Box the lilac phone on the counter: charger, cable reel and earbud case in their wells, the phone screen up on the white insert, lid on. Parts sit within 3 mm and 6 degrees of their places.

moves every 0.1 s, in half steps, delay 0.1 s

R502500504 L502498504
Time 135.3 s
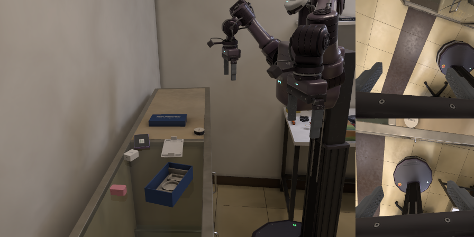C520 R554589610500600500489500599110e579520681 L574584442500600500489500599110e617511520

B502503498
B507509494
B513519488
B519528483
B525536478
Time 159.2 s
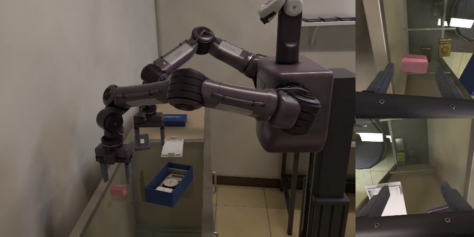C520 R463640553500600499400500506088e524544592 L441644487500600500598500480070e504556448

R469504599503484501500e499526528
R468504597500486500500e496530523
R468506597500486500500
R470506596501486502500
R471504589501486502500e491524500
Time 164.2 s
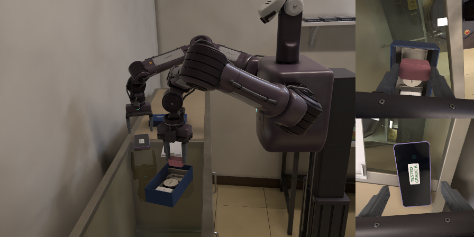C520 R450642590500600500401500486088e523553599 L491634501500600500592500461051e513540433

L502510499
R504498500 L503524501
R504510498 L502542499499500503500
R504526498 L500552500
R503540496 L502548499
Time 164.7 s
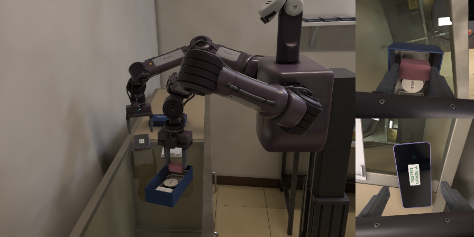C520 R450645590500600500401500486088e523554599 L491643501499600500592500461051e510545435

R503546496e486542499 L502536499
R504536498 L504524498
R504524500500500500477 L504518498500500500510
R504512498 L504508498500500500505
R505506497
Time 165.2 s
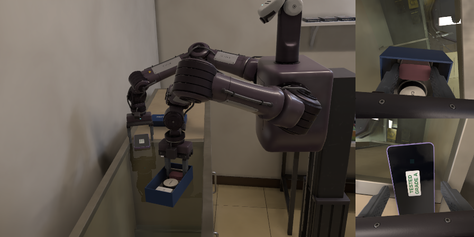C520 R450654590500600500401500486088e521561600 L491650501500600500592500461051e508548436

hold
hold
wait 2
R502498499500502500494
hold
hold
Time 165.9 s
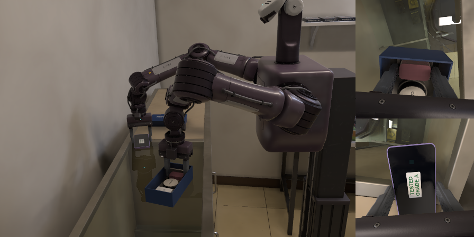C520 R450654590500600500401500487070e521561600 L491650501500600500592500461056e508548436

hold
R504482500 L502482499
R508464498 L501460502e511478499
R521442489498502501500 L500430512500496500500e516464505
R539432479500504500500 L498410526500488500540e517460518
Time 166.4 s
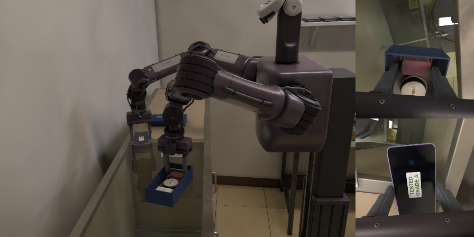C520 R451648589500600500401500488070e524557602 L490642503500600500593500463056e510543436

R563448466500508500500 L492410552500480500540
R584478457500512500500 L485424572500474500540e509466570
R589502454499514498500 L479440587500470500540e510468590
R590514451499512498500 L478456589500468500534e508482594
R590518451499512498500 L484470570502474499500e509488575
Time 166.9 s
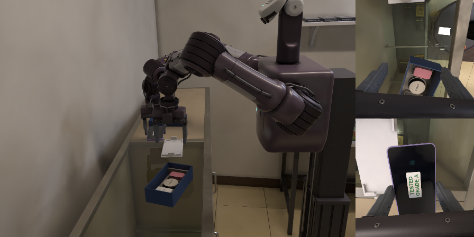C520 R472643578500600500400500498070e534553614 L485622523500600500599500487105e514534455

R582516453499512498500 L491482541502484499500e513488552
R563510461500508500500 L497490515
R542506473500506500500 L500496500501498502500
R520502487
hold
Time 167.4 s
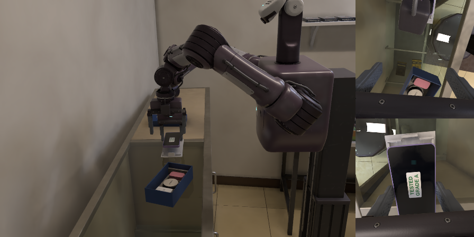C520 R486646570500600500400500505070e538555618 L484620529500600500600500494110e516532461

hold
R502498499
R503500496
R503514494
R501526493
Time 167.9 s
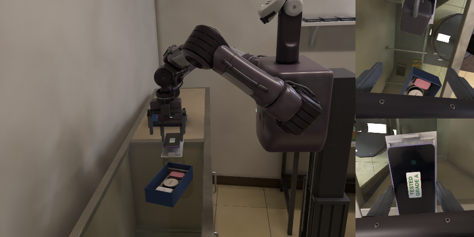C520 R486648570500600500400500505070e538556618 L484620529500600500600500494110e516533461

R500526496
R502520499e492504493
R504514498
R503508496501500502510
R504504498
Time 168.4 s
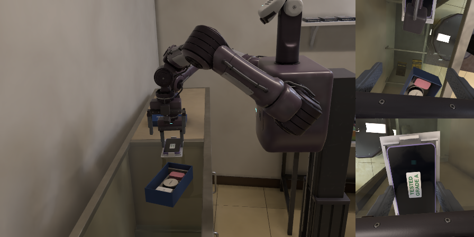C520 R486654570500600500400500505070e536558618 L484620529500600500600500494110e516533461

hold
hold
hold
hold
hold
hold
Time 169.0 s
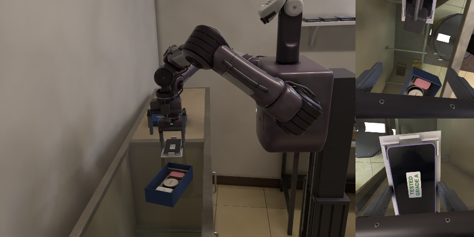C520 R486654570500600500400500505080e536558618 L484620529500600500600500494110e516533461

hold
hold
R500498496
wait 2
R504498498
hold
R502496499 L504500498500500500460
R502486499 L505512509500500500460
R502474504500500500462 L503528523500500500460
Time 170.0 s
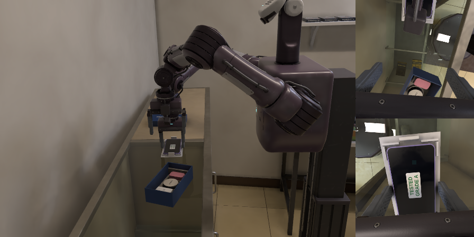C520 R486653570500600500400500505080e536557618 L484620529500600500600500494110e515533462

R504462525 L503550544500500500460
R506456549 L506568561500500500460
R505468568 L508576569500500500463
R506484574 L507574567
R506492558e521498514 L504558550501500502500
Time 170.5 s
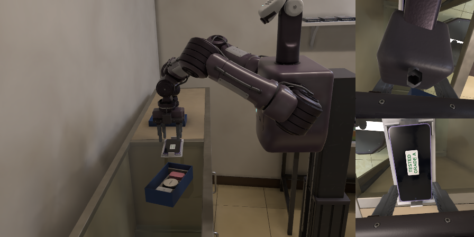C520 R486645582500600500400500505044e546556625 L485637544501600500600499494043e513546479

R504496532 L505534529
R503496510 L502514508
hold
L503498496
hold
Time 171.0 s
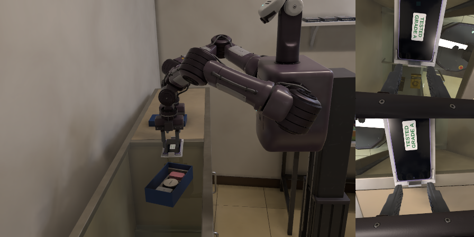C520 R487644588500600500400500505042e548555626 L485644550500600500600500494041e513549483

hold
hold
R502500499
hold
hold
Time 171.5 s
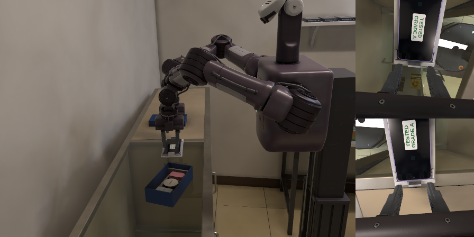C520 R487644589500600500400500505042e548555626 L485644551500600500600500494041e513549483

hold
hold
R503516501 L502516499
R503532501 L502532499
R502532499 L502532499e500518512
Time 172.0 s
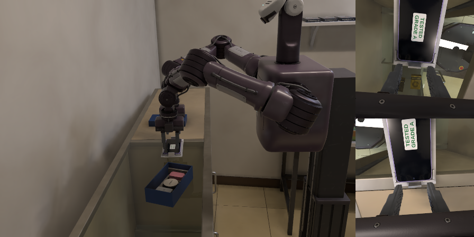C520 R487648589500600500400500505042e547557626 L485648551500600500600500494041e512552484

R504522498502500499480 L502522499500500500480
R504512498 L503512496
R503504496 L504506495
R503500496
hold
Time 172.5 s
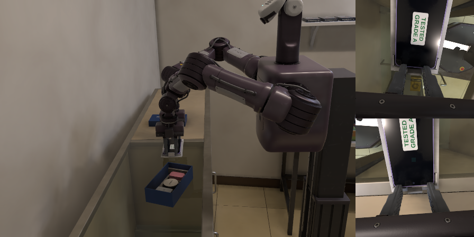C520 R487652589500600501400500505035e546558626 L485652551500600500600500494025e512553485

hold
hold
L502500499500500500496
R502498499500500500496
hold
L503500496
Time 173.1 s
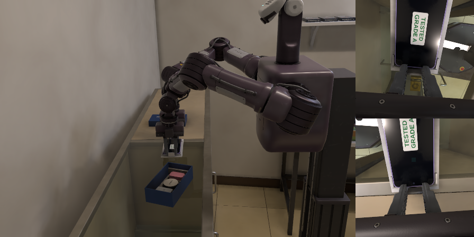C520 R487652589500600501400500505025e546558626 L485652551500600500600500494025e512553485

R503498496
R503496496 L503498496
R503488496 L503488496
R503474496 L503476496
R503452489 L502454487
R505436477500502500500 L501436477500502500500
R506438451500506500500e489462479 L499438453500506500500
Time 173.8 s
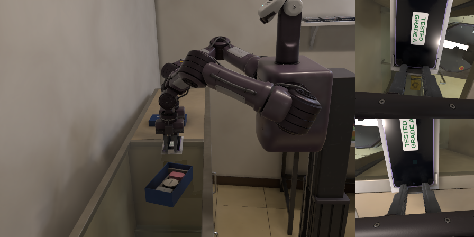C520 R487645588500600500400500506025e547555625 L485645550500600500600500494025e513548482

R507450430500508500500e479452466 L496450429500508500500
R508466414500508500500e470464462 L494468414502510499500
R508482409500508500500e466468455 L494484410500510500500
R509494408500510500500e462474450 L494494410500510500500e499480432
R510498410500510500500e458486452 L495498412499510498500
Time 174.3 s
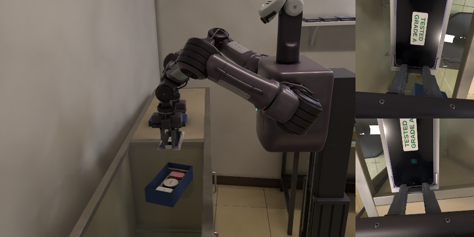C520 R488635567500600501401500514025e540545614 L483635529499600501599501485025e511539460

R509500408498510501500e454496450 L495500412497510499500
R508500407498510501500e454498445 L494500410498510501500
R510498406500510500500e456498440 L493500408500510500500
R510498406500510500500e458500436 L495500407500510500500
R510500406500510500500e462500434 L493500408500510500500
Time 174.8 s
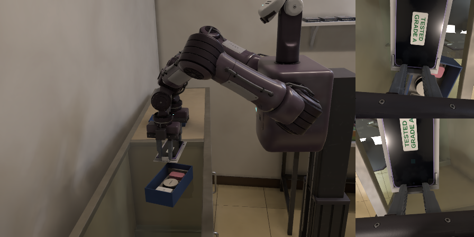C520 R490635542500600501403500525025e528543599 L481636505500600500597500475025e514536440

R508500407500510500500 L494498410498510501500
R509498408498510501500e471494425 L495498412498510501500e514514433
R510498410498510501500e479486420 L494500414500510500500e513522432
R509498416500508500500e483494423 L495500421500510500500e512526439
R507498425500508500500e484504433 L496498429498508501500e513524449
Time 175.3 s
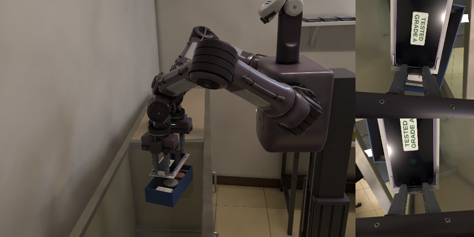C520 R492636519500600500406500534025e522542583 L479636483500600501594500466025e519537424

R506500449498506501500e489508454 L498498451497506499500
R505500472 L501498472
R502498492 L502498492
R503496501500500500500 L503498501500500500500
hold
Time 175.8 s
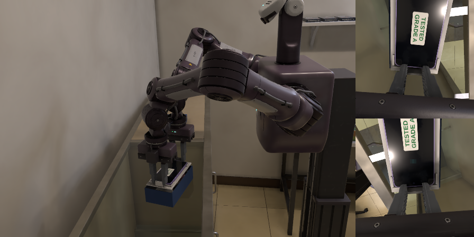C520 R493636506500600500408500538025e519543572 L478636470500600500592500461025e522540415

R503498501
hold
R500504504 L499504503
R498512505 L498510505
R500516504 L500514504
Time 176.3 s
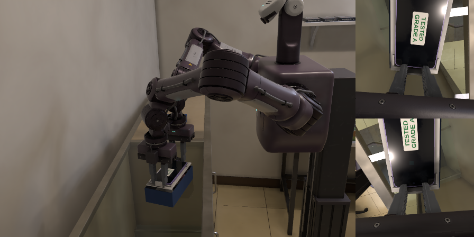C520 R493637506501600500408500538025e519543571 L478637470500600500592500461025e521541415

R502516504 L502516504
R504520503 L503520501
R503522501 L503522501e487520500
R503520501 L503520501e487524498
R504514503500500500510 L503514501500500500510e490520499
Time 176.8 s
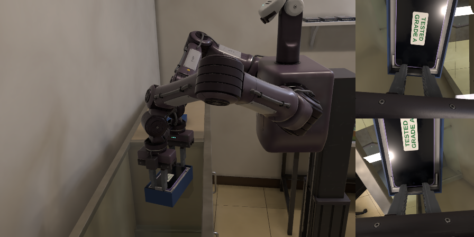C520 R492642506501600500408500538025e517546571 L477643470500600500592500461025e519545415

R504508503500500500509 L504506503500500500509e492512502
hold
hold
hold
hold
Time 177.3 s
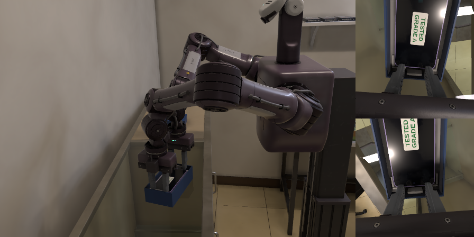C520 R493644506501600501408500538034e517547571 L477644470500600500592500461034e518546415

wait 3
R502498504
R503498505
hold
hold
R503482505 L503484501
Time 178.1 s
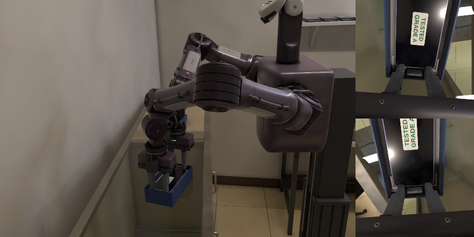C520 R492644506501600500408500538034e517547571 L477644470500600501592500461034e518546414

R502464512500502500540 L501464497
R501452543500512500540 L496438484
R497450579498520501540e526474568 L490420469498500501540
R495466608498528501540e532482588 L484420454498500501540
R492484623500532500540 L479428441500500500540
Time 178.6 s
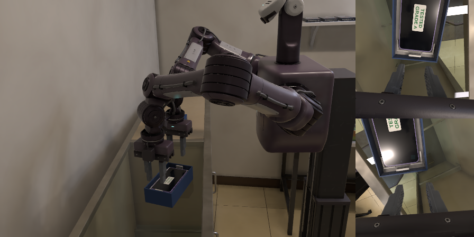C520 R491634521500600500414500551053e523541586 L475628464499600500592501461040e525541411

R488496629500534500540 L473438430500500500540
R487500628502534499540e544506585 L472448428500500500540e525476496
R489500627502534499529e553490569 L481462444499500498540e520470507
R492498627500534500500e555494563 L491474466500500500536e507480510
R493496629501534502500e550508564 L499486485
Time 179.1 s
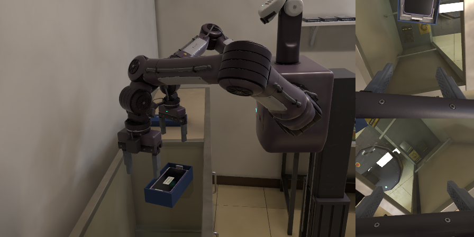C520 R488633557500600500435501576110e537541609 L468616447500600501592500461087e532535408

R491498630501534502500e547516557 L501494497498500501500
R488500629500534500500e544518547
R488500629502534499500e537518539
R489498627502534499500e534518534
R491498626502534499500e528516526
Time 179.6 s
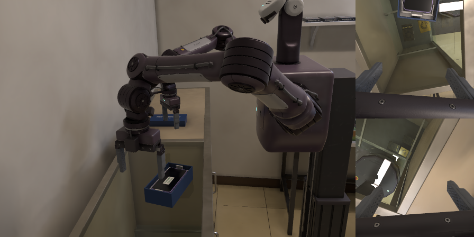C520 R484633593500600499463501593110e550546623 L468615447500600500592500461110e532535408

R491498626501534502500e522516520
R489496627501534502500
R489498627503534501500
R489500627502534499500
R490500619502532499500
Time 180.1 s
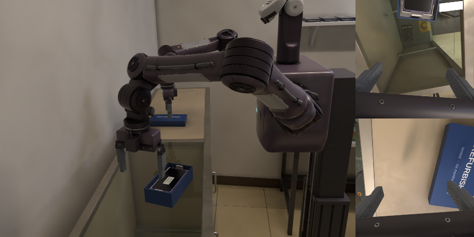C520 R481633628500600499495501600110e554551628 L468615447500600500592500461110e532535408

R492498607503528501500
R494496576501522502500
R497496545501514502500
R499496519
hold
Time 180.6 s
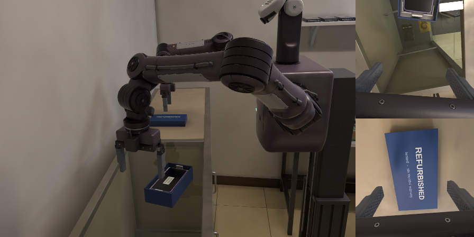C520 R479633647500600499513501599110e551553627 L468615448500600500592500461110e532535408

hold
hold
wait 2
R503498496
R503498494
hold
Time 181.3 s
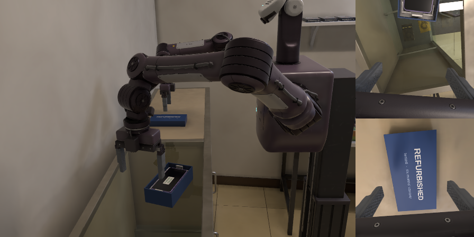C520 R479633647500600500513500599110e551553627 L468615447500600500592500461110e532535408

R503498496
hold
hold
R504516498
R504538498
R504558498
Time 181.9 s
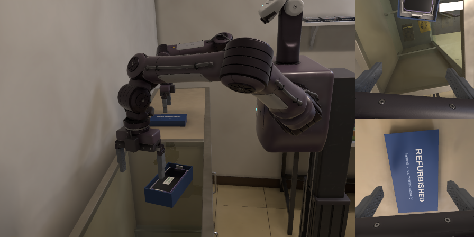C520 R479637647500600500513500599110e550555627 L468615447500600500592500461110e532535408

R504566498
R504554498
R503534496500502500490
R503516496
R504506498
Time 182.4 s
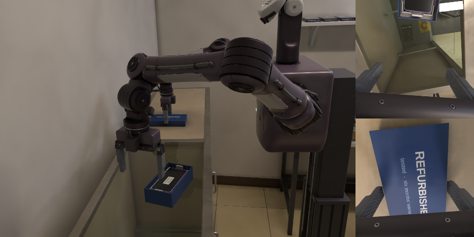C520 R479650647500600500514500599105e549560628 L468615447500600500592500461110e532535408

R504500498
hold
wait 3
R504482498
R503460494500498500500
R504436473500494500500
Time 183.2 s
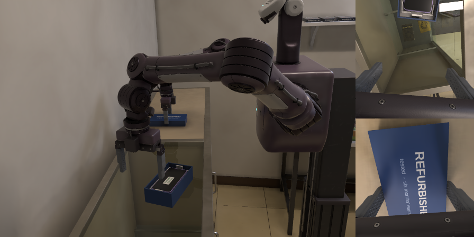C520 R479649647500600500514500599102e549560628 L468615447500600500592500461110e532535408

R505422447500488500500
R506436419500482500500
R506464399500476500500
R506484390500474500500
R507494387500474500500e487486489
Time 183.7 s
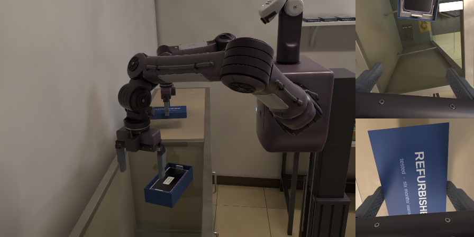C520 R480634627500600500497500600102e553554628 L468615447500600500592500461110e532535408

R507500387500474500500e480484484
R507500387500474500500e473488480
R509500386500474500500e466490475
R509498386497474499500e461488471
R507498387497474499500e460482465
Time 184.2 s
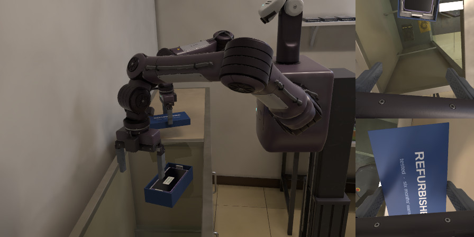C520 R481634599500600501475499597102e549551625 L468615447500600500592500461110e532535408

R505500388500474500500e456472453
R506500390500474500500e455472447
R507498387498474501500e454480445
R508498389498472501500e453488443
R508500389500472500500e450492438
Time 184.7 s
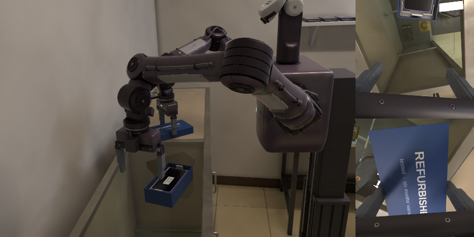C520 R482634565500600501449499586102e536544610 L468615447500600500592500461110e532535408

R508500389500474500500e451494431
R506498390498474501500e455494426
R506500390497474499500e458496423
R507498391500474500500
R507498391500474500500
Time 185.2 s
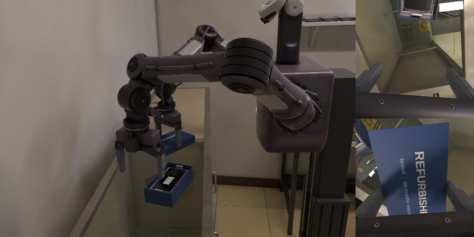C520 R484634534500600501429500570102e524542589 L468615447500600500592500461110e532535408

R509500391498474501500
R507500391498474501500e481502406
R507500391498474501500e487502400
R506498394498474501500e493504399
R507498400500476500500
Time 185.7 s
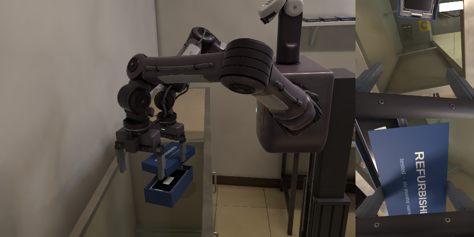C520 R485635502500600500413500550102e519542563 L468615447500600500592500461110e532535408

R506498424500482500500
R506498451498488501500
R503498480498494501500
hold
hold
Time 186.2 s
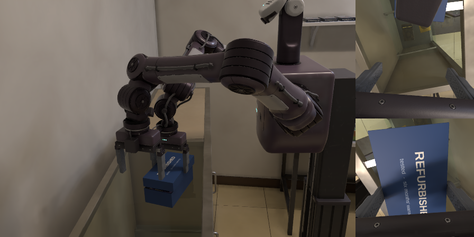C520 R486635487500600501408500538102e520543551 L468615447500600500592500461110e532535408

hold
hold
hold
R503500505
R504500507
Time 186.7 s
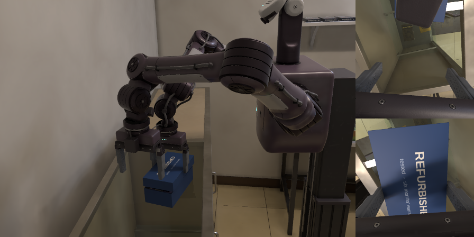C520 R486635487500600501408500539102e520543552 L468615447500600500592500461110e532535408

hold
hold
hold
hold
R501504502
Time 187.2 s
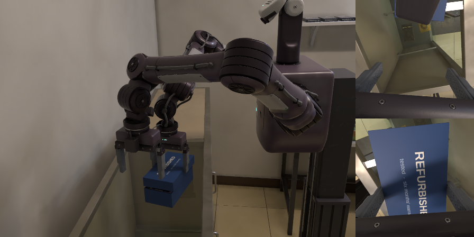C520 R486635488500600500408500539102e520543552 L468615447500600500592500461110e532535408

R498512501500502500500
R499516503
R502518504
R504524503
R504532503498500501497
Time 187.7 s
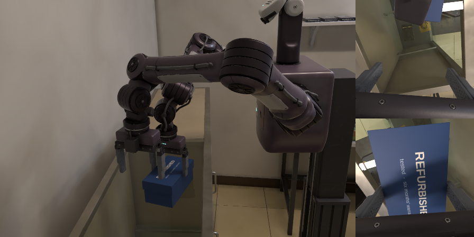C520 R485640488500600501408500540102e518547551 L468615447500600500592500461110e532535408

R504526503
R504518503500500500508
R504508503
hold
hold
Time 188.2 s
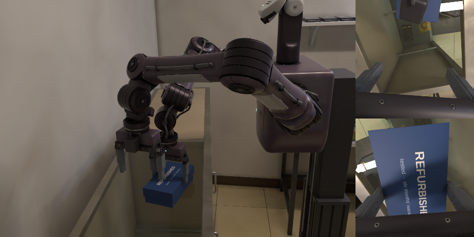C520 R485644488500600500408500540110e517549551 L468615447500600500592500461110e532535408

hold
hold
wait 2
R504484503
R504466503
R513442507e515466506
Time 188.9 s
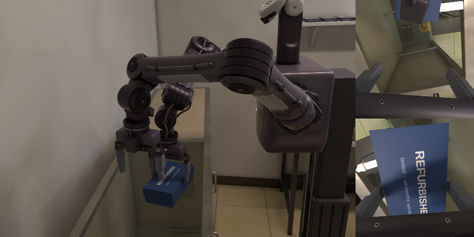C520 R485641488500600500408500540110e518547552 L468615447500600500592500461110e532535408

R523424513
R536416519
R546416525e529446532
R553424530e536440533
R555434529e533452535
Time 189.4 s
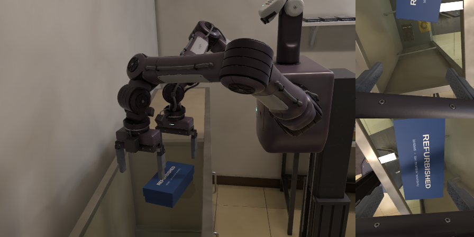C520 R495620493499600500408499540110e526532561 L468615447500600500592500461110e532535408

R542452523e521470525
R526470515e516480512
R513486507e511488503
hold
hold
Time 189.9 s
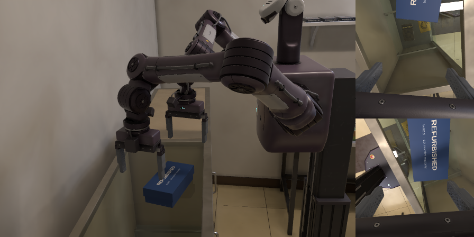C520 R501612496500600500408500540110e530527565 L468615447500600500592500461110e532535408

hold
hold
hold
R503500505
hold
hold
